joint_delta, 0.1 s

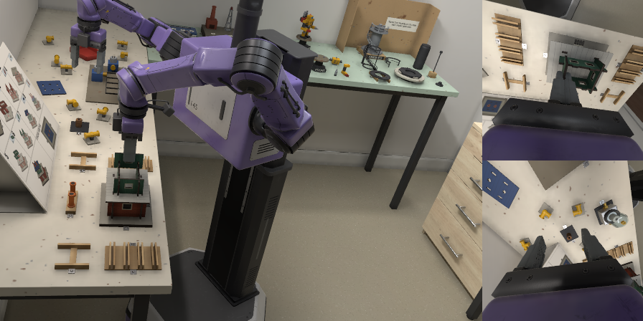R joints 120 117 86 136 -15 -157 47, 270 -438 177, 0 0 -100, -67 74 0, 70. L joints 138 13 58 115 -29 -70 68, 364 3 134, 0 0 -100, 47 89 0, 3. Torso joints 675. Base. Camera 949 954 863, -61 -59 -53, -76 62 19

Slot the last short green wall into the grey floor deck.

R500500501500501500500500 L480491490508464529508497 B500500500
